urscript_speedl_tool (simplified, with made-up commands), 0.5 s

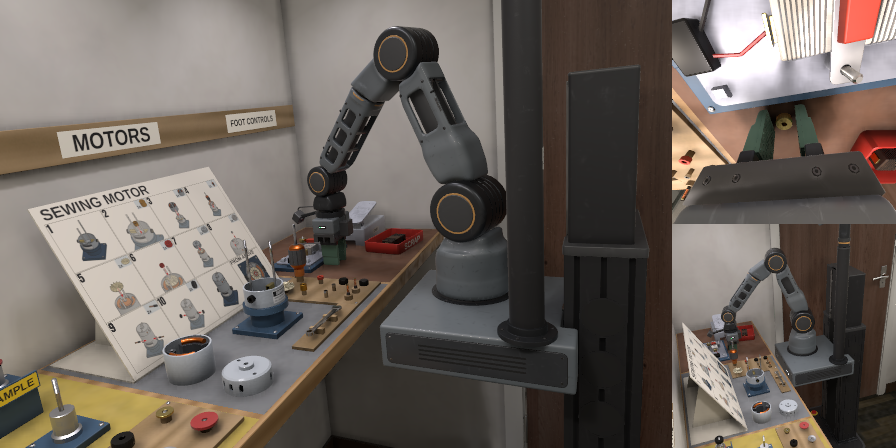R -38 354 1172, -1 100 1, 42 0 91, 28. Base. Camera 1230, -2 23 97, 99 10 0

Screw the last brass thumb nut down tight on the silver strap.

speedl(in_tool([0.000, 0.000, 0.003, 0.00, 0.00, 0.00]), a=5)
rq_move(254)
set_base([0.000, 0.000, 0.000])
